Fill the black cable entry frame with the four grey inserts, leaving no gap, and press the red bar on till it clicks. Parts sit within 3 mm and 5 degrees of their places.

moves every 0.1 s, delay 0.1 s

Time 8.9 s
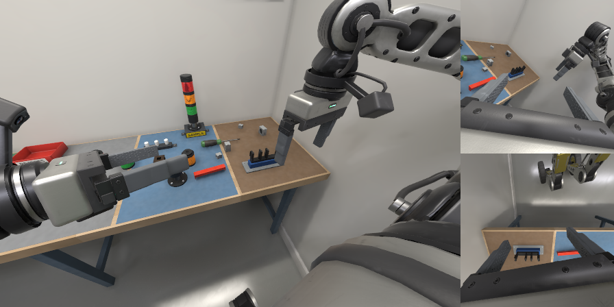C541 R538556315500600500412500452110e606516298 L474542298573520565568464436110e399584227 E471540

hold
R496498497
R491495492
R482490484
R473485477
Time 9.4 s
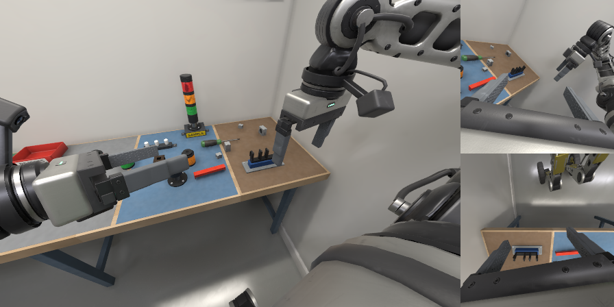C541 R535555312500600500412500452110e605512297 L474543298573520565568464436110e399584227 E471540

R466481471
R463479468
R463479468
R464480469
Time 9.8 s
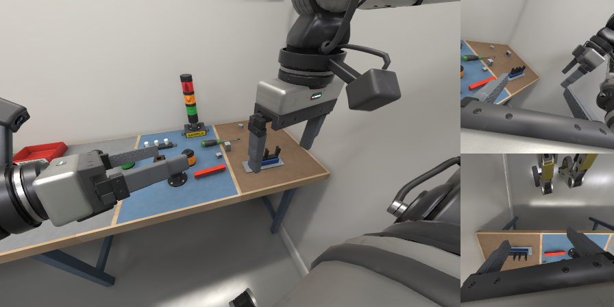C541 R521547300501600501412501452110e594491296 L474542298573520565568464436110e399584227 E471540

R471484475
R479488483
R488493490
hold
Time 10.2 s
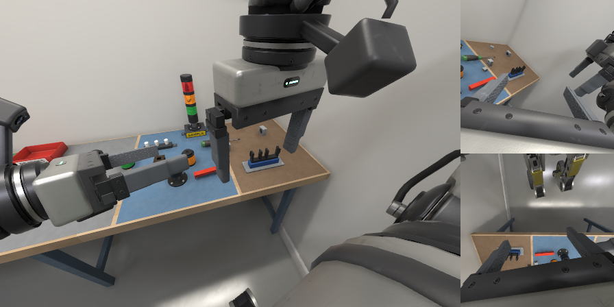C541 R509540291500600500412501452110e582477292 L474542298573520565568464436110e399584227 E471540

hold
hold
hold
hold
B500500496
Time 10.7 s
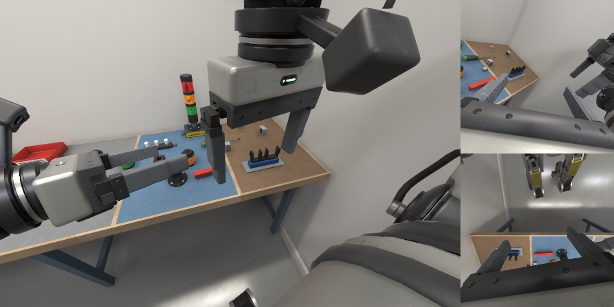C541 R509540290500600500412500452110e580477292 L474542298573520565568464436110e399584227 E471540

B501500489
B501500481
B501500473
B502500466
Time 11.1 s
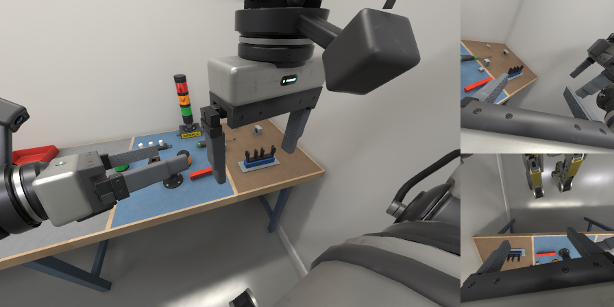C541 R509537286500600500412500453110e580473288 L475539294574520565567464435110e399581223 E471540

L501500500 B502500459
B502500453
R501500500 B503500447
B503500441
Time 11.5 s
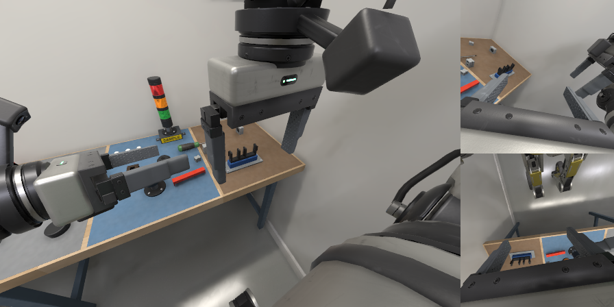C540 R507537290500600500412500453110e577474292 L472540299574520564566464434110e396581227 E471540

B503500435
B503499431
B504499427
B504500424
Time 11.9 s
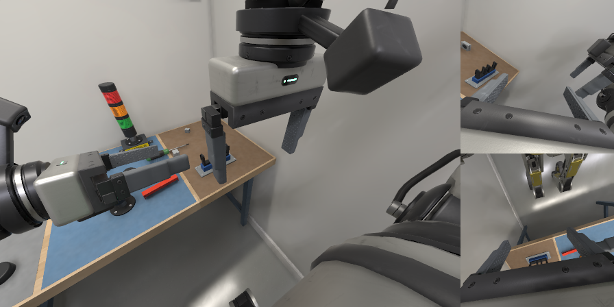C540 R515538290500600500411500454110e585475291 L481541299575520563566464434110e404582227 E471540

B504500421
B504500419
R501500500 L501500500 B504500417
B504500416
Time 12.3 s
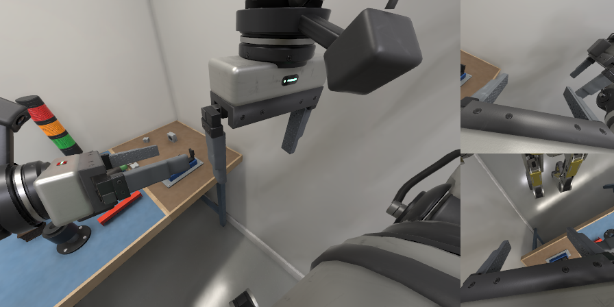C540 R512540291500600500411500454110e582476293 L478542299575520563566464434110e401584227 E471540

B504499417
B504499418
B504500419
B504500420
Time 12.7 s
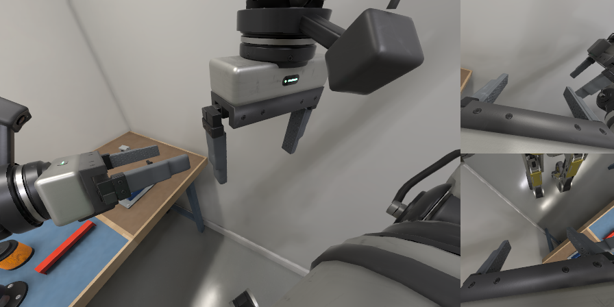C540 R514542291500600500411500454110e584479293 L480544299574520564566464434110e403586227 E471540

B504500423
B504500427
B504500431
B503500435
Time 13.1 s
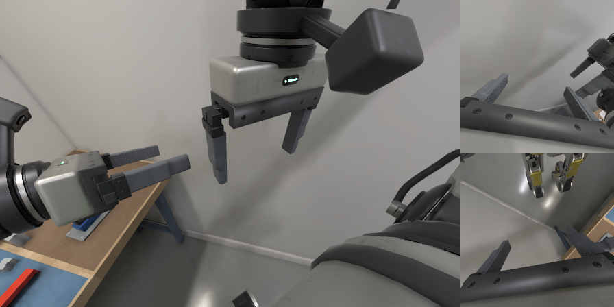C540 R511538291500600500412500453110e581475293 L477541300574520564566464434110e400582228 E471540

B503500440
B503500446
L499500500 B502500453
R499500500 B502499459
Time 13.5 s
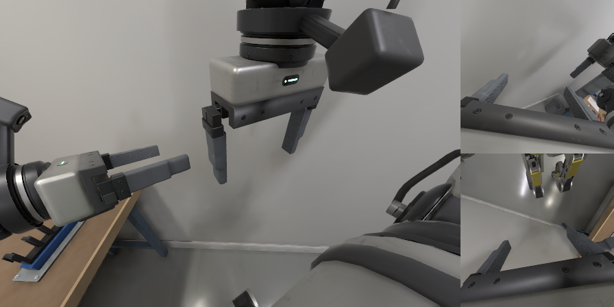C540 R513536289500600500412500452110e584472291 L479538297574520565567464435110e403579225 E471540

B502499466
B502500473
L499500500 B501501480
B500500488
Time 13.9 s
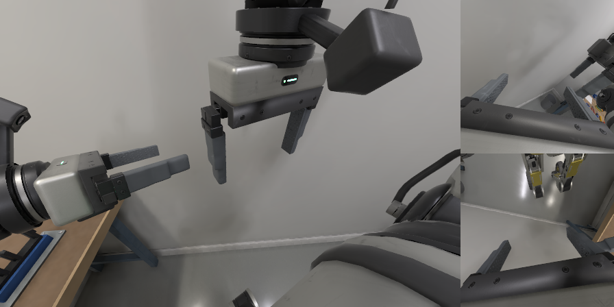C540 R511536294500600500413500451110e582473296 L477538301573520566568464436110e402580229 E471540

B500500495
R500500500 L500500500
hold
hold
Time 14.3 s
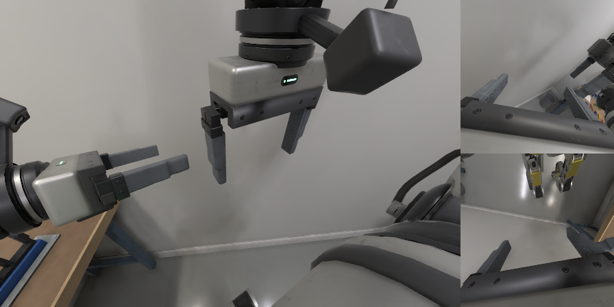C540 R511536294500600500413500451110e582473296 L476538301572520566568464436110e402580229 E471540

hold
hold
L498502503499499500500
L492508509497498501500e495496498
L483517517494495503500e489491495
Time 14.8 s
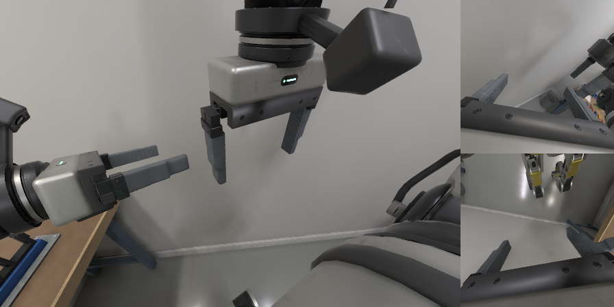C540 R511536294500600500413500451110e582473296 L476539302572521566569464437110e402580229 E471540

L472526524492492505500e485487492
L459534530489489506500e481483489
L444540534487485507500e478478486
L427545534486481508500e476474482
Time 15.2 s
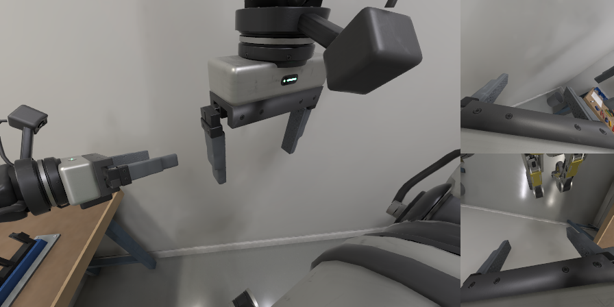C540 R511536294500600500413500451110e582473296 L464549311563533571577462450110e396575226 E471540

L408549530485478509500e476470479
L390548521485475509500e477468475
L373544508486471510500e480466472
L361537491487469511500e483466469
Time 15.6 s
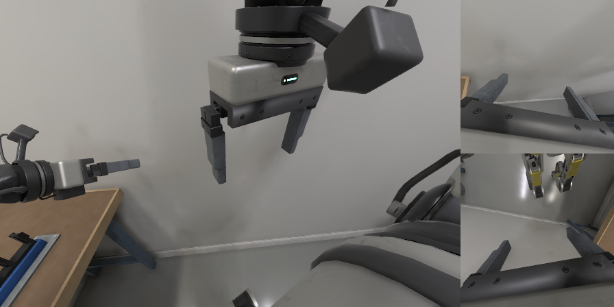C540 R511536294500600500413500451110e582473296 L425570324533556576592465485110e386562217 E471540

L354528472488467511500e486465467
L353518453490466510500e490467466
L359508437492467510500e495472465
L373500424493469509500e498474467
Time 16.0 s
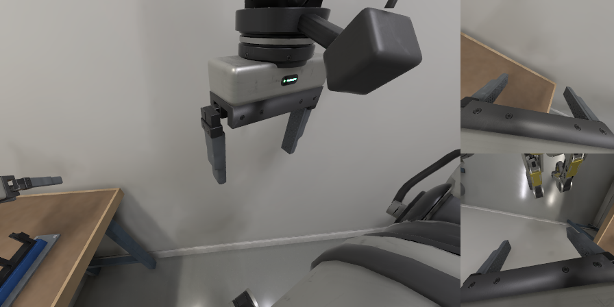C540 R511536294500600500413500451110e583473296 L363582313488571570591481536110e380547203 E471540

L390494418494471508500e501476469
L410490419496475507500e502482474
L431490427497479506500e504487477
L451491442498484505500e502490485
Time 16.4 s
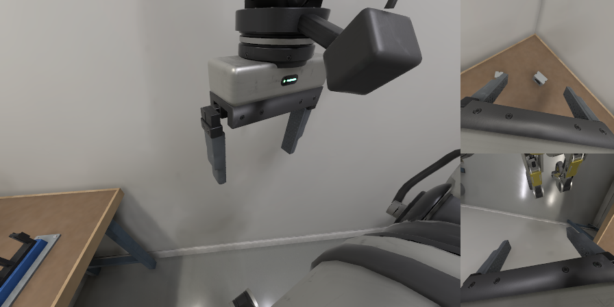C540 R511536294500600500413500451110e583473296 L315581279453572551569495572110e380538190 E471540

L470494461498489503500
L486497480499494502500
hold
L500500500
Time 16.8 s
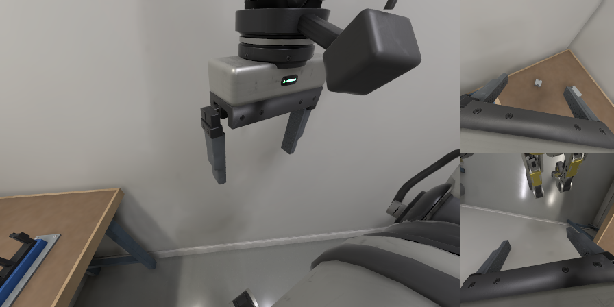C540 R511536294500600500413500451110e582473296 L300578260442571540556500583110e381535185 E471540

hold
hold
E506500
E525501
E556502
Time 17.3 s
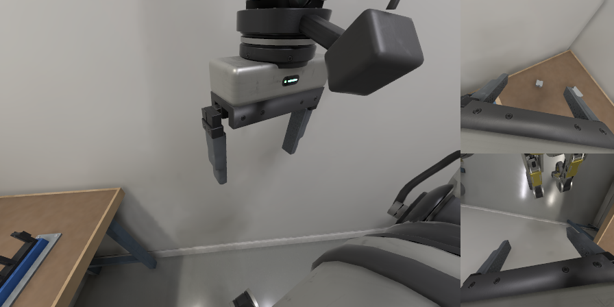C540 R511536294500600500413500451110e583473296 L300578261441571540556500583110e381535185 E471540

E589502
E618503
E637503
E644504
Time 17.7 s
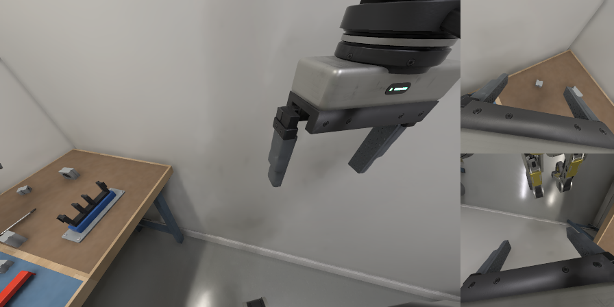C541 R530540285500600500402500481110e599476264 L320582320457571556579500561110e372539223 E493541

E639504
E621503
E593502
E557501
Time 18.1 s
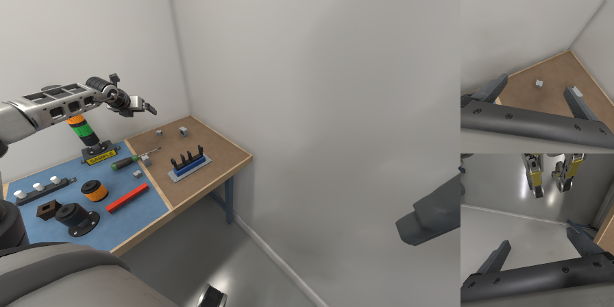C542 R552540261500600500408500540110e597476205 L399581409496571571600500505110e387538299 E527542

hold
hold
hold
hold
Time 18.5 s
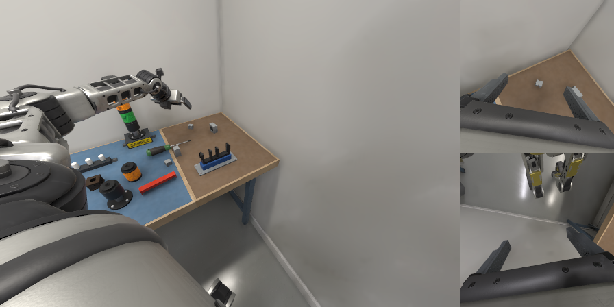C542 R557537251500600500418500557110e590474188 L434579426510571570599500486110e402536320 E535542

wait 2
L503502503500501500460
L507506507500501500460
L511517511500502500460
L512529513500503500482
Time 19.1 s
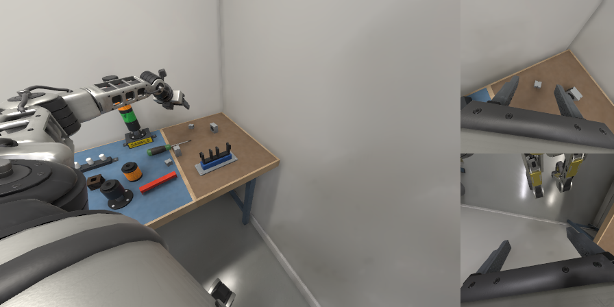C542 R557537251500600500418500557110e590474187 L437581428511571570599500485059e404537322 E535542

L509539510500503500500
L506542506500503500500
L503534503500503500500
L502522502
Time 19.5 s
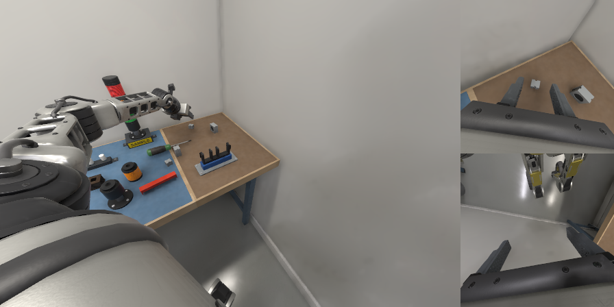C542 R557537251500600500418500557110e590474187 L440598432514571569598500480052e410543326 E535542

L501510501
hold
L499500500
hold
L500501500
L501504503
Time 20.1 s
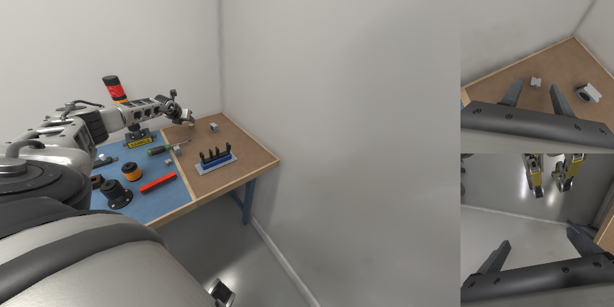C542 R557537251500600500418500557110e590474187 L441602432515571569598500479052e412546327 E535542

L502508506500500500492
L503513510
L502517512500500500496
L502519510
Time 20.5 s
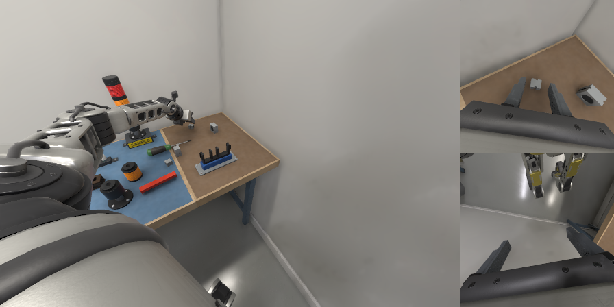C542 R557537251500600500418500557110e590474187 L441605435515571569598500479044e416548329 E535542

L501518507
L501514504
L501509503
L500504501
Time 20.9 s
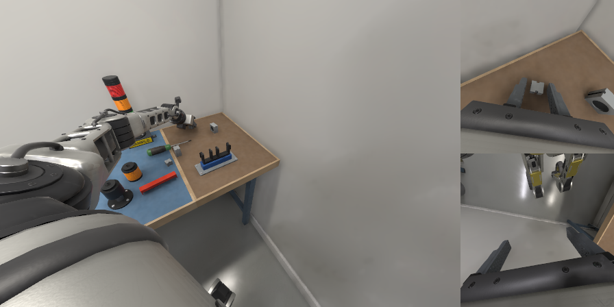C542 R557537251500600500418500557110e590474187 L442612438515571569598500479040e424553332 E535542

hold
hold
L499500500500500501479
hold
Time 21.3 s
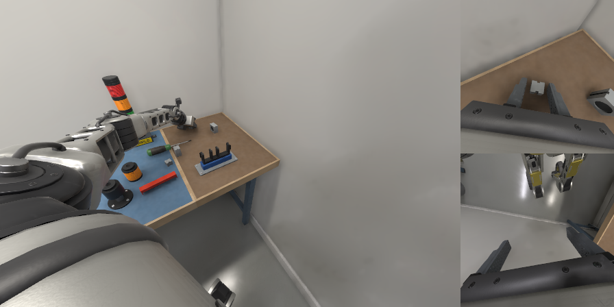C542 R557537251500600500418500557110e590474187 L442613438515571569598500479040e426554332 E535542

L500500500500500500500
hold
L500500500500500500494
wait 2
L501495500
L502489498500501500500
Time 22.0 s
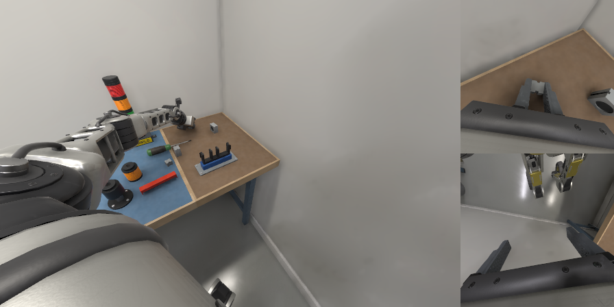C542 R557537251500600500418500557110e590474187 L442613438514571569598500479023e426553332 E535542

L504480493500504500500
L508472487500507500500
L512467479500510499500
L517466472500512499500
